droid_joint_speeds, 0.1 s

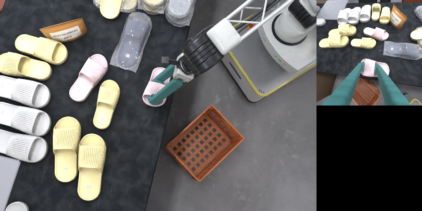R joints -4 18 90 -12 56 -125, 950 -2 916, 30 -14 -94, -70 -71 -11, 53. Torso joints 142. Camera 1101 251 2092, -10 -16 -98, -86 52 0

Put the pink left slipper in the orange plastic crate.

[0.00, -0.01, -0.08, 0.01, 0.10, -0.02, 0.77, 0.000]
